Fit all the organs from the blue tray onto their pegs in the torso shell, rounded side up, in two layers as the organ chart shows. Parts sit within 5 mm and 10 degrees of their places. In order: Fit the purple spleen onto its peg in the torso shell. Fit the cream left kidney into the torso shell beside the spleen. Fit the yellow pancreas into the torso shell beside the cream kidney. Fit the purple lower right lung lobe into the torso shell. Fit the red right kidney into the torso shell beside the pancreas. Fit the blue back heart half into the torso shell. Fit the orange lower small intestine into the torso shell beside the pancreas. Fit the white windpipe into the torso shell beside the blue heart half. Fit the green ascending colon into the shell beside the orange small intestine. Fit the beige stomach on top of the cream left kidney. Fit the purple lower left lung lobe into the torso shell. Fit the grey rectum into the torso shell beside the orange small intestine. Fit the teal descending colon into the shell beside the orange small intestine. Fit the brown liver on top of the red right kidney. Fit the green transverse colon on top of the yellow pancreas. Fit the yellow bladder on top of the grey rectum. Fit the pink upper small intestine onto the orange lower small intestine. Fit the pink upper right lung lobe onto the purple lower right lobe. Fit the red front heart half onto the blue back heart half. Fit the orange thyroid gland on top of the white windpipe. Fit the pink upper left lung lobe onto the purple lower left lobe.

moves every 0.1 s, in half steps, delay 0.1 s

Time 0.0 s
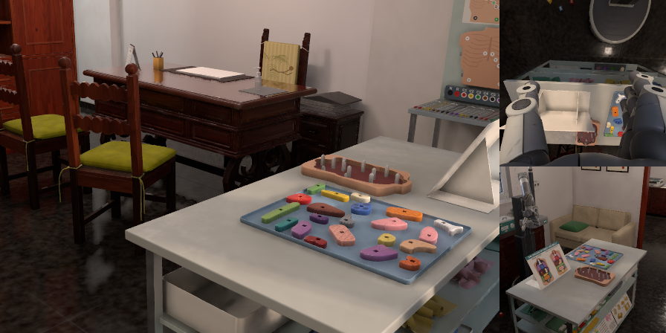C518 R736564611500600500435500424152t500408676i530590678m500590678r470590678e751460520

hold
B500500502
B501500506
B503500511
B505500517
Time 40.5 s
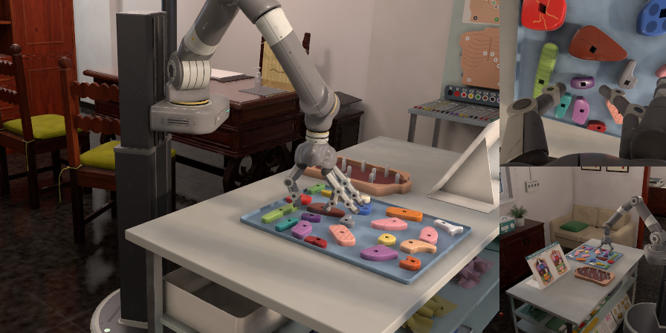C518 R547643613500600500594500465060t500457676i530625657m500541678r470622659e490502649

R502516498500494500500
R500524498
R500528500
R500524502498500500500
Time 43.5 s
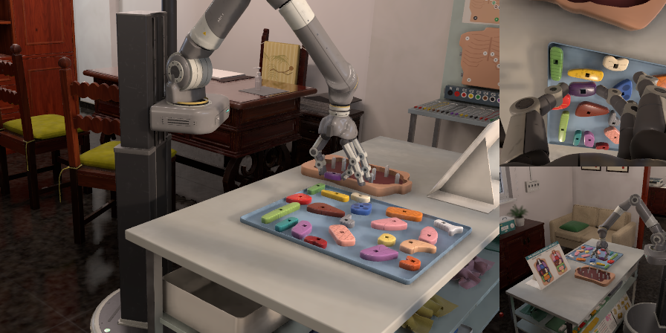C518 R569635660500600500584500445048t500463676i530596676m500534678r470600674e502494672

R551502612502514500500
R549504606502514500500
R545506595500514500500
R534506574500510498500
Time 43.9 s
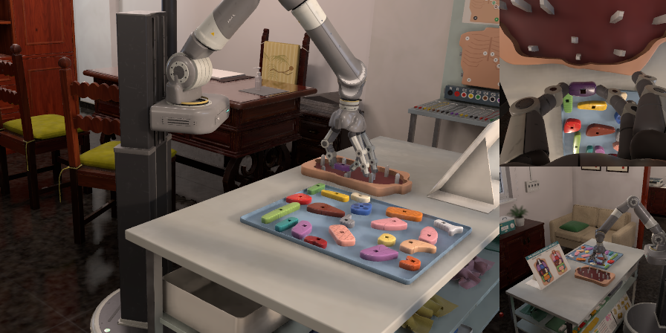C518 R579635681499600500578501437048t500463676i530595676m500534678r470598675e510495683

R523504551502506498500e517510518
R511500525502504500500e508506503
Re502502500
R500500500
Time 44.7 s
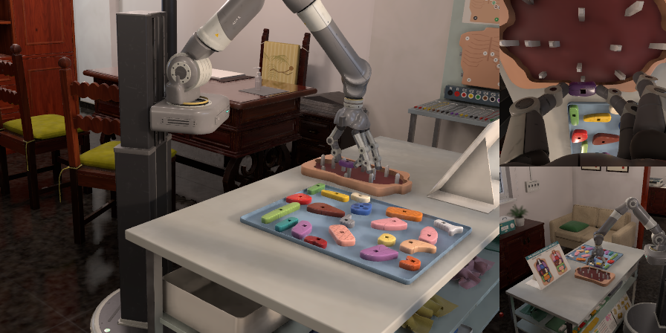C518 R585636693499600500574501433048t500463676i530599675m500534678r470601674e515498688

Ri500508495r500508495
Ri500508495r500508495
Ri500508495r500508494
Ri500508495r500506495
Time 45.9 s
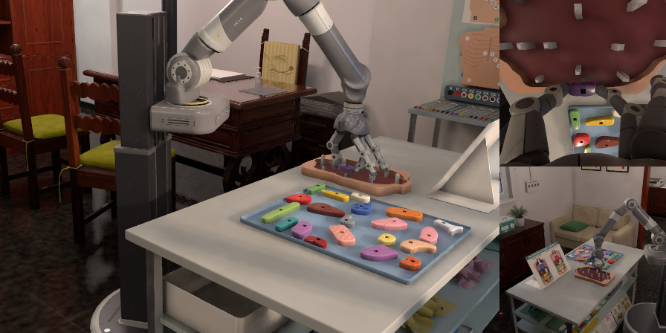C518 R585641693499600499572500430048t500463676i530618662m500534678r470618663e517499689

R500514500
R500512500
R498514500
R500516500
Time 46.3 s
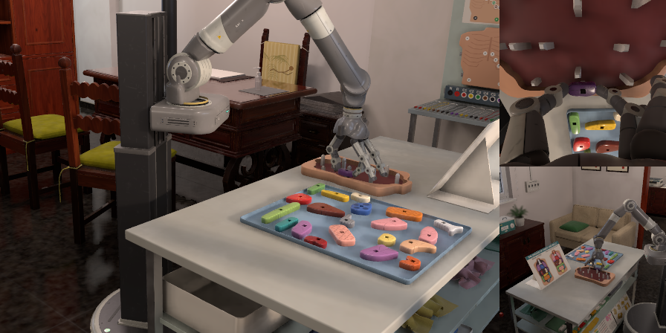C518 R585644693499600499572500430048t500463676i530618662m500534678r470618663e519501689

R500520500
R500516500
R500510500
R500504498
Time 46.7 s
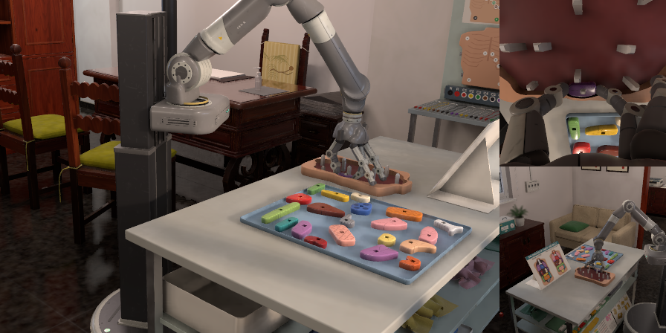C518 R585648693499600499572500430048t500463676i530618662m500534678r470618663e521503689

R500502498
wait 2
Rt500511497i500504497m500484496r500505496
R498502500t500504499i500501499m500494499r500502499
Rt500499500i500499501m500501500r500499501
R500498500t500498500m500502500
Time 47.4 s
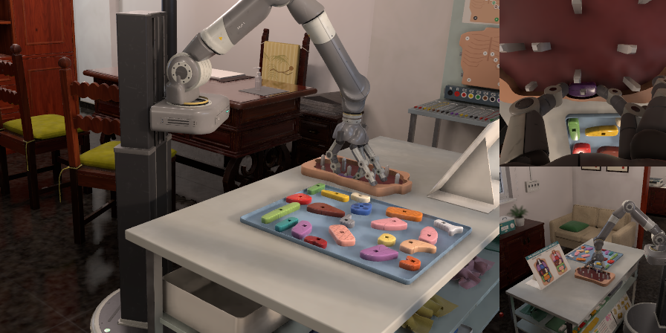C518 R585648693499600499572500430049t500462675i530620661m500535678r470621660e522504689

R500488498t500497500i500499501m500503500
R499476496t500497500
R500460488t500497500
R503452475500498500500t500499500i500502499m500502500r500501499
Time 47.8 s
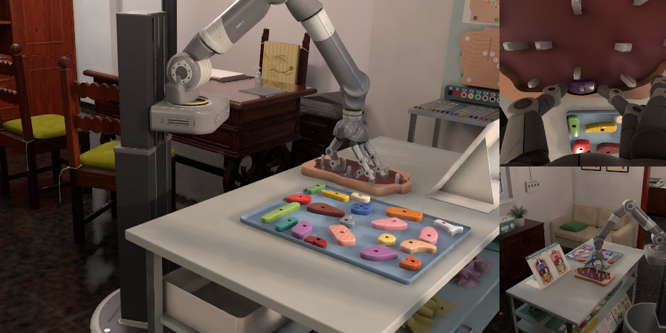C518 R584645692499600499572500430055t500459676i530618662m500538678r470619662e520502689

R507464445i500504497r500504497e478490469
R510482412500496500500i500504497r500505496
R512498393502494500500i500503497r500504496
R512506395
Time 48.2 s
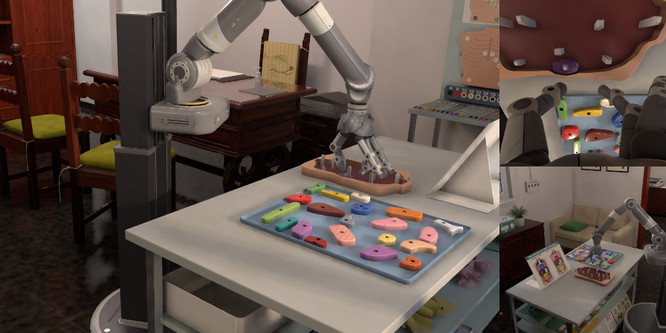C518 R586638678500600499573500432057t500458676i530622659m500539678r470622659e516500683

R509514404500496500500r500502498
R509520414
R507520434500498498500
R506514455500498498500
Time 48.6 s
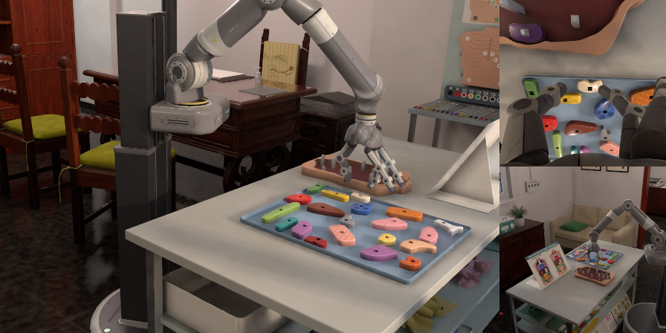C518 R589642657500600500575500434057t500458676i530624657m500539678r470624657e516506672

R503506477
R499502494
hold
hold
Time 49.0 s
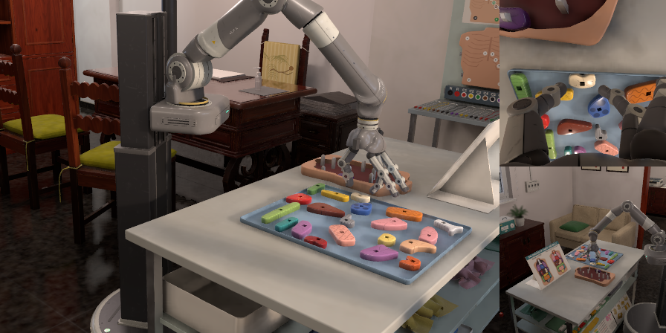C518 R589643653500600500576500435057t500458676i530624657m500539678r470624657e517508669

R500510500498496500500t500497500m500503500
R502520500498492500500
R502528500500494500500
R500528500
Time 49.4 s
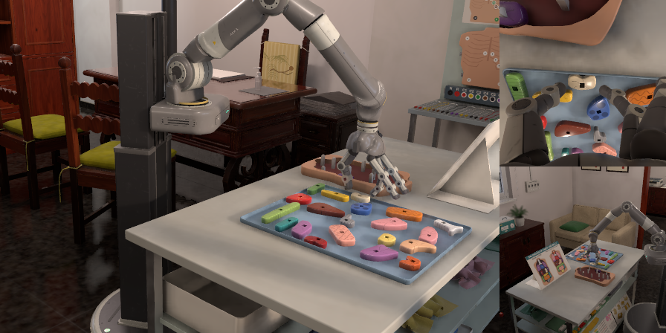C518 R589646653500600499578499437061t500457675i530624657m500542678r470624657e518509669

R500522500
R500514500
R500508500
hold
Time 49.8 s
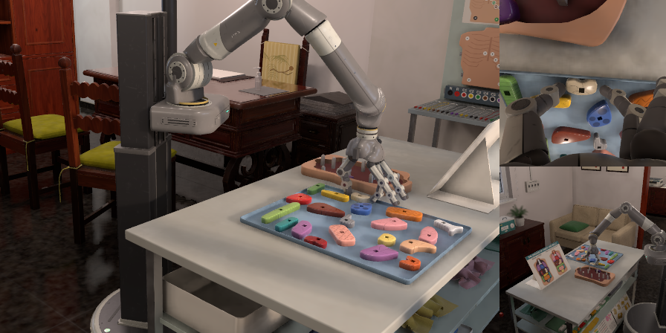C518 R589650653500600500578500438063t500456675i530624657m500542678r470624657e520512668

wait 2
R500500500t500505500m500495500
hold
Rm500495500
Rt500500501m500495500
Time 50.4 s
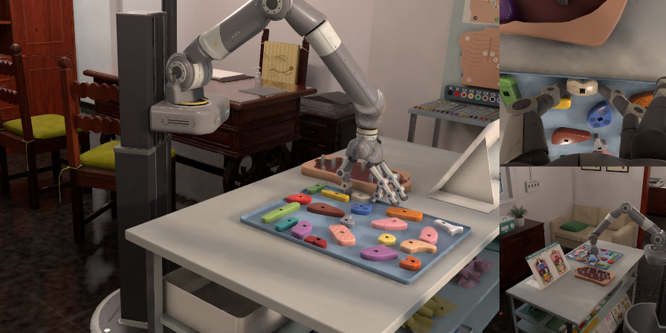C518 R589651653500600500578500438057t500458676i530624657m500539678r470624657e520512668

Rt500503500i500499501m500495499r500499501
Rt500508498i500494505m500488497r500494505
R500498500t500514497i500493506m500481495r500493506
R500494500t500514497i500492506m500480495r500492506
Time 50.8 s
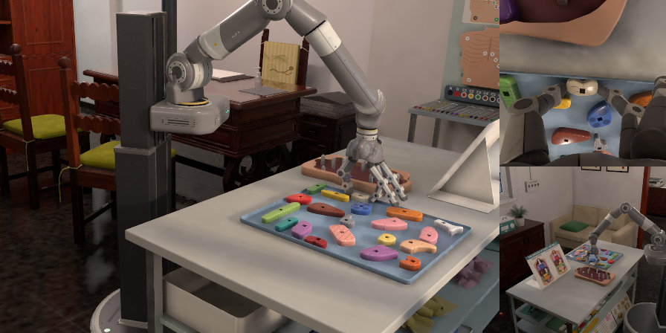C518 R589651653500600500578500438053t500460676i530621660m500537678r470621660e520512668

R500484502t500515497i500492506m500479495r500492506
R499474504i500492506r500492506
R500456514i500492505r500492505
R500442532i500492505r500492505
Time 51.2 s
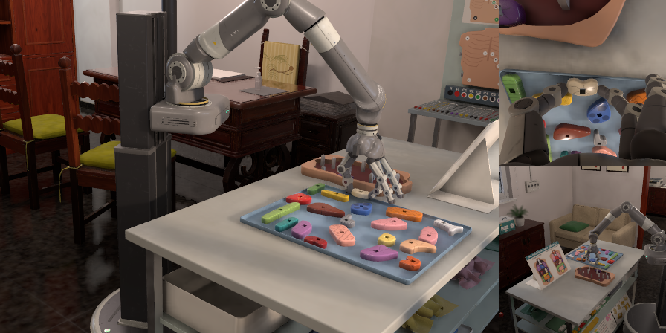C518 R589646654500600499578499437052t500461676i530612667m500536678r470612667e519510669

R499444569500500502500i500492505r500492505e482462535
R499456599500502502500i500492505r500492505e488464546
R498478617i500492504r500492504e499472555
R498494623e505482556
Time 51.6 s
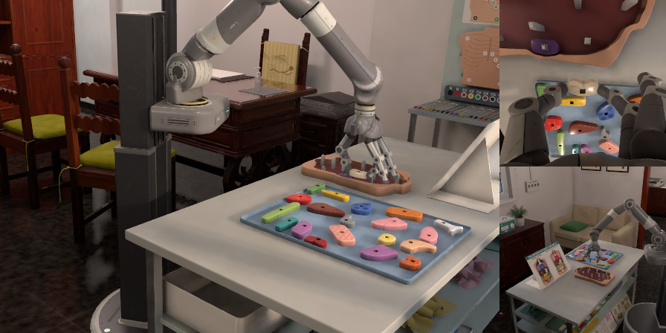C518 R589636670500600499578499437052t500461676i530602673m500536678r470602673e515502676

R497502615500502502500i500496502r500496502e509490551
R498504603i500496501r500496502
R499504581
R500502557
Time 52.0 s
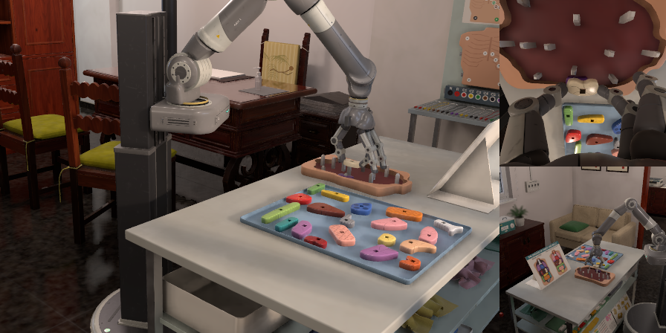C518 R588636695499600499577500436052t500461676i530595676m500536678r470596676e517499688

R500500528
hold
R500500500
hold
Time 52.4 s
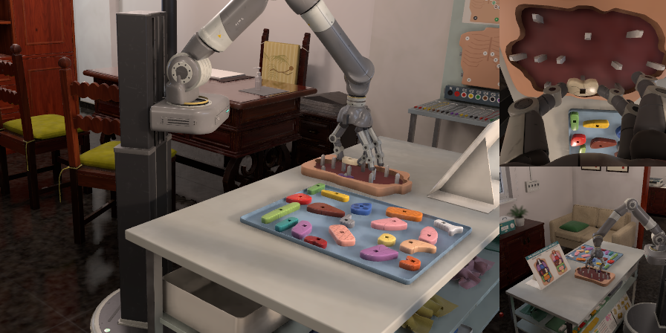C518 R588636700499600499577500436052t500461676i530594676m500536678r470595677e517499691

Ri500504498r500508496
Ri500509496r500509496
Ri500509496r500509495
Ri500509495r500508495
R500500500500502498500i500508495r500508495
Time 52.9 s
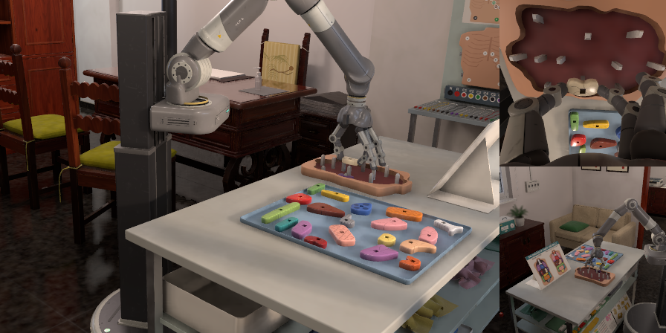C518 R588636700499600500577500436052t500461676i530601673m500536678r470603673e518499691

Ri500508495r500508495
R500500500500500500500i500508495r500508495
Ri500508495r500508494
hold
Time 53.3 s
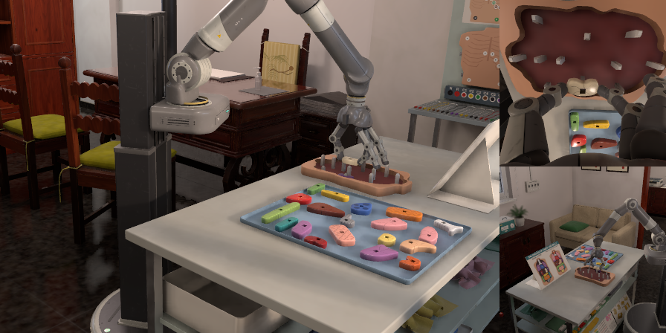C518 R588636700500600499576500436052t500461676i530611667m500536678r470612667e517499691

hold
R498504500
R498508498
R498512498
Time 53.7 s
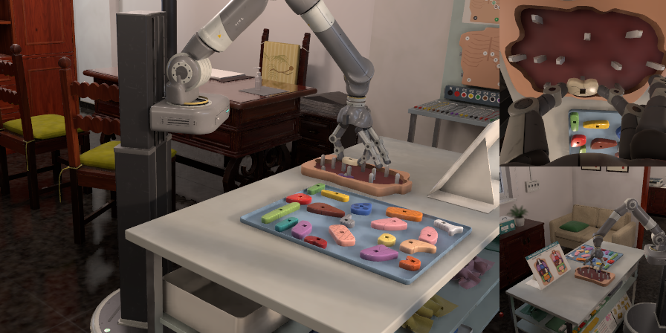C518 R588637700500600499577500436052t500461676i530616664m500536678r470618662e518499691

R500512500
R500512500
R500510500
R500512500
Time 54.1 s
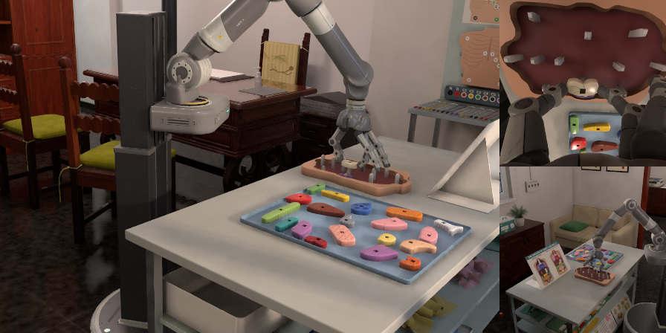C518 R588639700500600499577500436052t500461676i530616664m500536678r470618662e519500691

R500514500
R500520500
R498524500
R498524498
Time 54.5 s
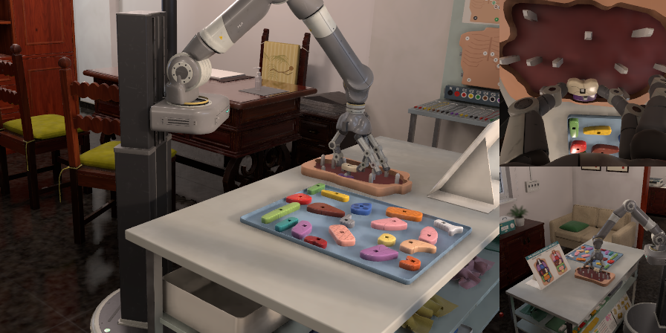C518 R588642700500600500577500436052t500461676i530616664m500536678r470618662e521502691

R500522498
R500518498
R500510498
hold
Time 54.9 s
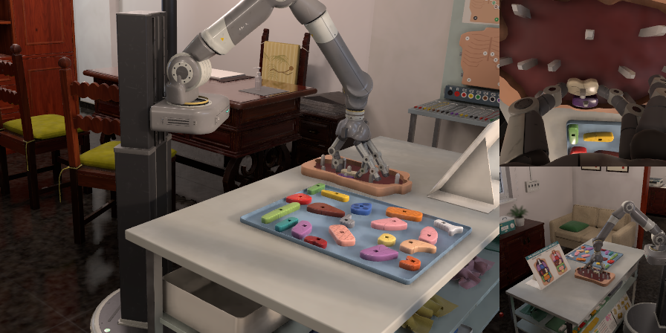C518 R588647700500600500577500436052t500461676i530616664m500536678r470618662e523505691

hold
R498502498t500511498i500505496m500484497r500505496
Rt500504499i500502499m500494499r500502499
Rt500499500i500499501m500501500r500499501
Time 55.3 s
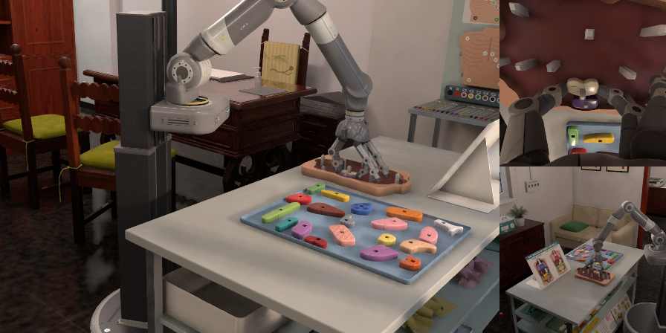C518 R588648700500600500577500436053t500461676i530618662m500537678r470620660e523505691

R500498498t500498500m500502500
R500488498t500497500m500503500
R500476498t500497500
R495462493500508500500
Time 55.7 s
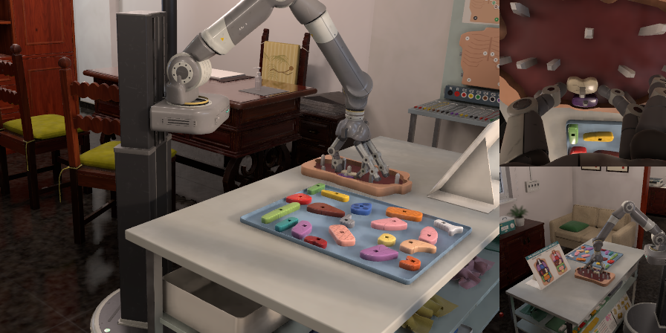C518 R588647700500600499577500436058t500458676i530617663m500540678r470618662e523504691

R489452481500522500500i500503497r500503497
R477462453500548500500i500506496m500501500r500505496
R464478426500572500500i500506495r500505496
R459492417502584500500i500505496r500504497e471480482
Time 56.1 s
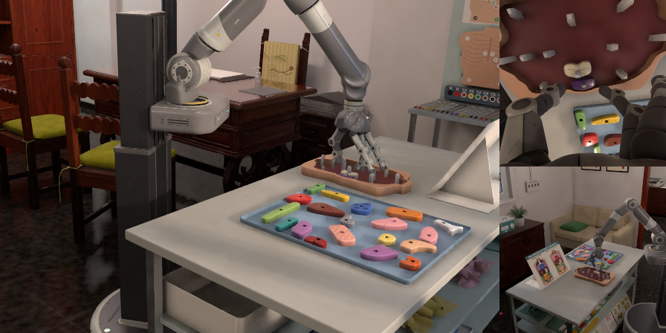C518 R585638692500600499557499418061t500457676i530621660m500541678r470622659e517498691

R460498415502586500500
R458502415500584500500
R461502417500584500500
R461502420500580500500
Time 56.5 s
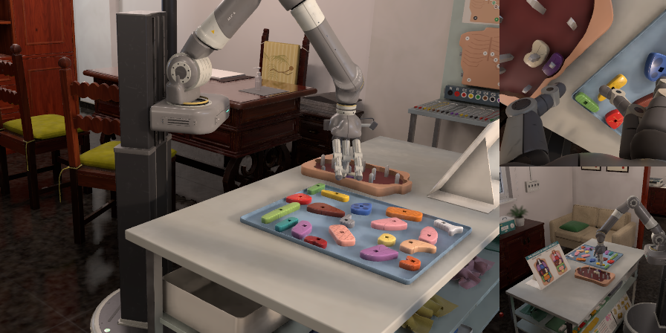C518 R575638673500600500495500400061t500457676i530624657m500541678r470625657e511495688

R464502426500572500500
R472504445500554500500
R483502462500538500500
R491500481498520500500
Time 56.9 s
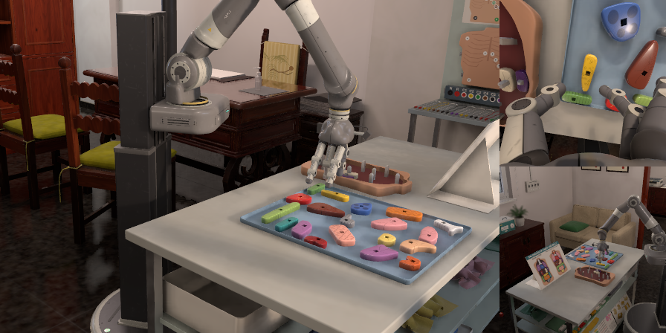C518 R569638659501600501448501415061t500457676i530624657m500541678r470625657e510494686

R497500494
R500500500
hold
R500502500t500504500m500496500
R500508502t500512500m500488500
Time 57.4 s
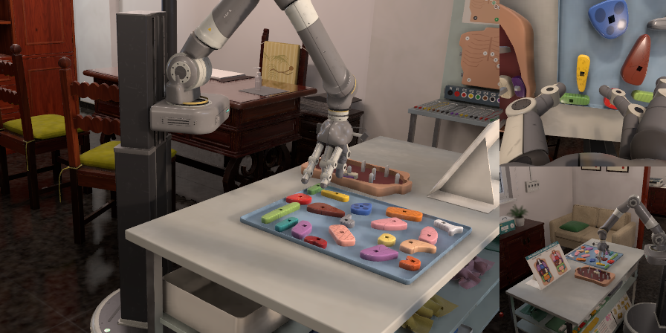C518 R568638658501600500443500418061t500457676i530624657m500541678r470624657e510494686

R500514502500500502500
R500520502t500512500m500489500
R498524502t500507499i500498502m500489498r500499501
R498524502500502500500t500502500i500501500m500498500r500500499
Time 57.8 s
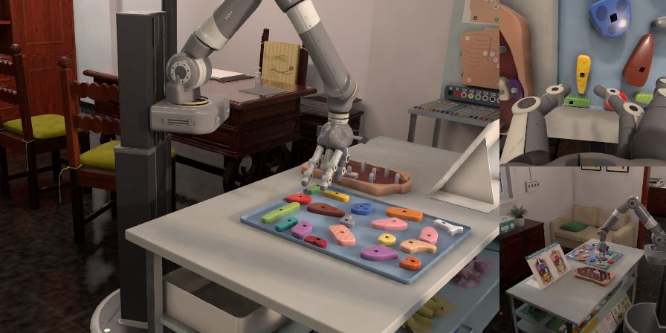C518 R568641658500600500443500418041t500466676i530624657m500531678r470624657e512496685

R498524502t500506499i500499501m500491498r500499500
R500526500t500516495i500497503m500478492r500497503
R500526500t500503499i500500499m500496499r500503497
R500522500t500496501m500509503
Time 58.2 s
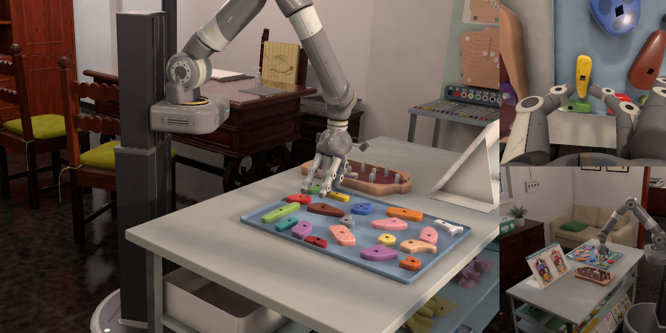C518 R568647658500600500442500418017t500476674i530622659m500516675r470619662e515499684

R498516500i500503497m500515505r500504496
R498516500t500495502m500518507
Rm500520508e502508486
Rm500523509
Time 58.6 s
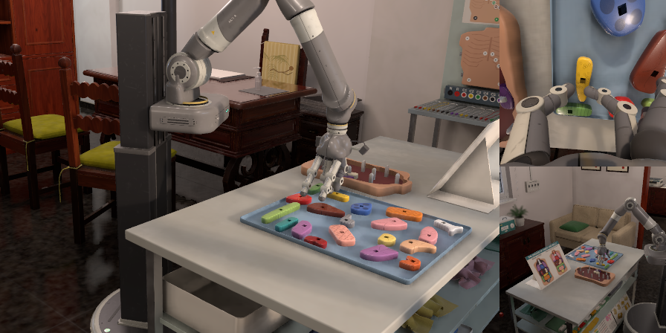C518 R568649658500600499442500418016t500473675i530624657m500512672r470624657e516500684

Rm500526510
R498514498m500528510
R498506498m500531510
R496496497m500533510
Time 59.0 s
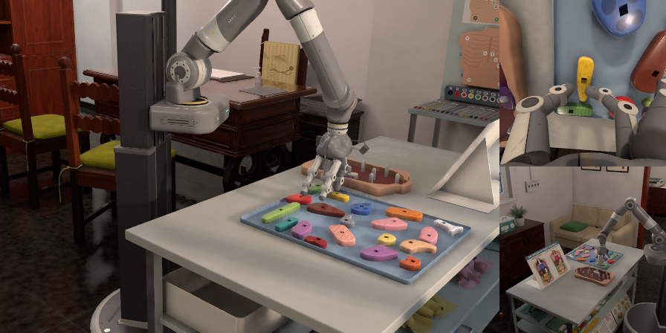C518 R568649659500600499443499418019t500472676i530625657m500515673r470624657e516500683

R495486495m500530508
R500468498502500500500m500494498
R498466500m500482496
R500478500m500482496
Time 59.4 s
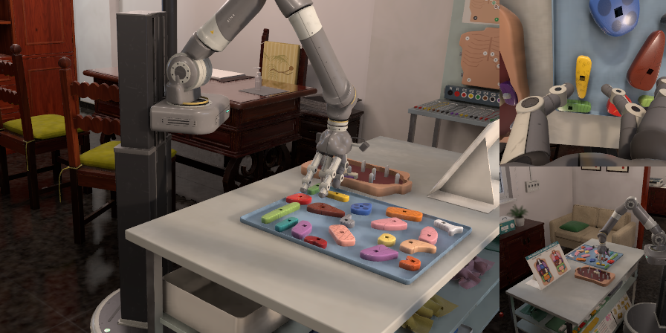C518 R568645658500600500442500418049t500472676i530624657m500544682r470624657e513498683

R500490500
R502496500
hold
hold
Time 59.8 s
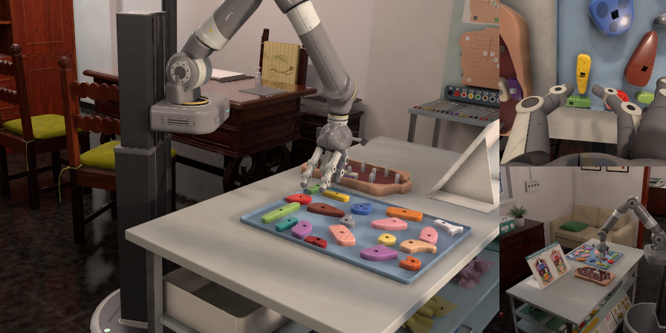C518 R568642658500600500442500418032t500472676i530624657m500527678r470624657e511496684

R500516500
R500530500500502500500
R500534500
R500530500
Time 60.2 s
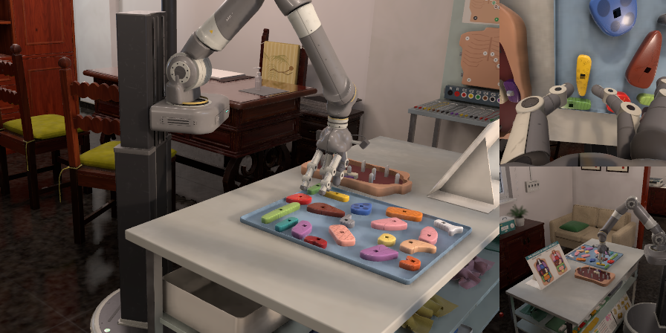C518 R568645658500600500442500418032t500472676i530624657m500527678r470624657e513498683

R500522500
R498516500
R500508500
hold
